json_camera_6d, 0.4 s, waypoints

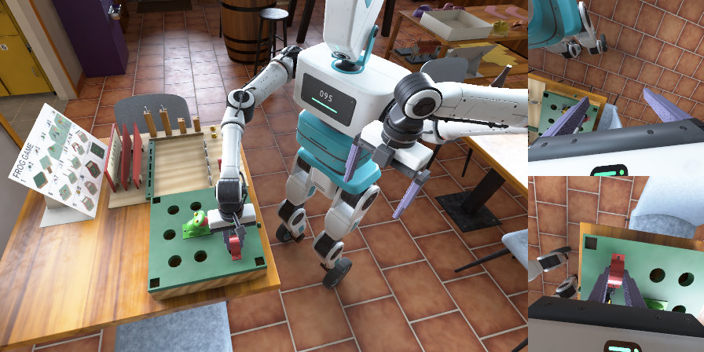R -93 215 927, -2 68 73, -97 15 -17, 30. L 254 41 685, -2 69 73, 65 56 -51, 128. Base. Camera 939, 2 -69 -73
{"right": {"position": [-0.093, 0.215, 0.927], "rotation": [0.228, 0.713, -0.663, -0.973, 0.151, -0.172], "gripper": 0.030}, "left": {"position": [0.254, 0.041, 0.685], "rotation": [0.760, -0.461, 0.459, 0.650, 0.564, -0.510], "gripper": 0.128}, "base": [0.000, 0.000, 0.000]}

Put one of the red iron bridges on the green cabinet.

{"right": {"position": [-0.094, 0.222, 0.935], "rotation": [0.227, 0.713, -0.663, -0.974, 0.150, -0.173], "gripper": 0.001}, "left": {"position": [0.254, 0.041, 0.685], "rotation": [0.760, -0.461, 0.459, 0.650, 0.563, -0.510], "gripper": 0.128}, "base": [0.000, 0.000, 0.000]}
